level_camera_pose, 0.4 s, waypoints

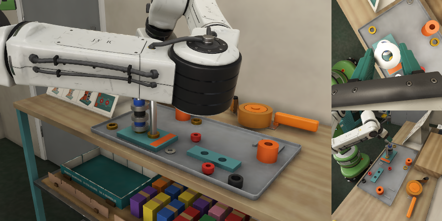R -52 211 857, -26 84 47, 88 0 48, 50. Camera 432, 0 37 93, 100 0 0
R487553464474584547588500548050

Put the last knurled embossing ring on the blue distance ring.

R480555469472584547586500550040
